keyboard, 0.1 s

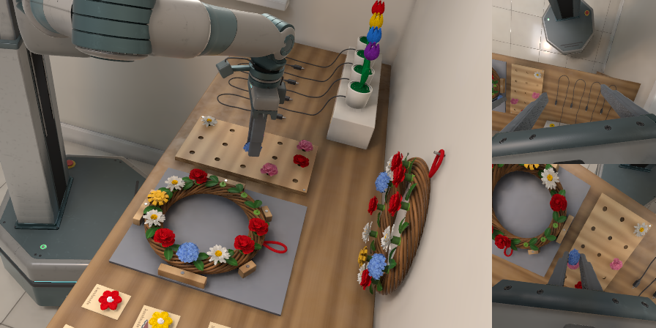R 94 636 802, 0 100 0, -8 0 100, 26. L 2 415 1187, 0 100 0, -8 0 100, 128. Camera 728, 8 65 76, 99 -12 0

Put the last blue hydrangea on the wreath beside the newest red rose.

R> a9 s14 x2
